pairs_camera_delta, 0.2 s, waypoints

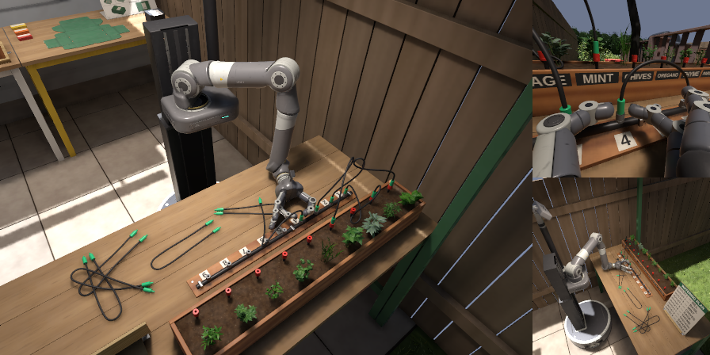R 129 145 1276, 29 71 -64, -96 18 -24, 21, tips 0 -23 158, 30 105 171, 0 21 161, -30 113 167. Base. Camera 1873, 4 -71 -70

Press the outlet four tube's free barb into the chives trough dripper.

position x=-2 y=-14 z=+7 rotation rx=+1.0 ry=-0.1 rz=+0.2 grip=+3 thumb thumb_x=+0 thumb_y=-1 thumb_z=+0 index index_x=+0 index_y=+15 index_z=-10 middle middle_x=+0 middle_y=+1 middle_z=-1 ring ring_x=+0 ring_y=+10 ring_z=-8 | base forward=+0 left=+0 turn_left=+0.0
